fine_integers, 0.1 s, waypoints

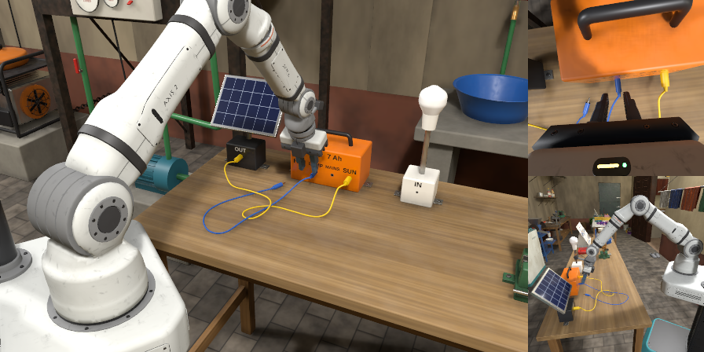R 651 325 73, 29 20 -94, 56 -83 0, 27. Base. Camera 26 -651 675, 40 78 -48, 89 -46 -2
65116,32470,7346,-28614,-8684,-5127,2657,0,0,0

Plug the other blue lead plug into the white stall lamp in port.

60846,35429,9332,-29735,-5638,-5468,2657,-5,7,4
